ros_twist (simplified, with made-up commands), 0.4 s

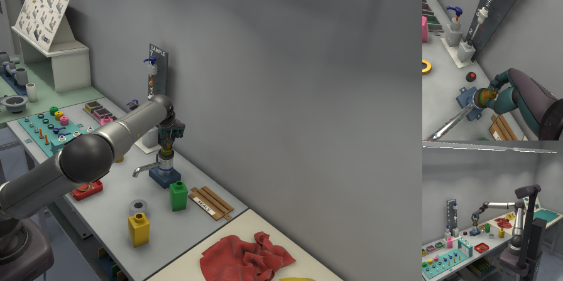R 614 -83 164, 0 0 -100, 96 29 0, 18, tips 15 30 124, 23 63 125, 6 63 125, -10 43 56, -22 42 51. Base. Camera -160 -702 857, 72 41 -55, 56 -82 13

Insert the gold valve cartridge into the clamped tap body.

twist: {linear: {x: 0.001, y: 0.000, z: -0.006}, angular: {x: 0.00, y: 0.00, z: 0.00}}
gripper: {position: 0.003}
thumb: {thumb_x: -0.001, thumb_y: -0.006, thumb_z: 0.003}
index: {index_x: 0.001, index_y: 0.003, index_z: 0.001}
middle: {middle_x: -0.001, middle_y: 0.005, middle_z: 0.002}
ring: {ring_x: 0.000, ring_y: 0.000, ring_z: 0.000}
little: {little_x: 0.000, little_y: 0.000, little_z: 0.000}
cmd_vel: {linear: {x: 0.000, y: 0.000}, angular: {z: 0.000}}
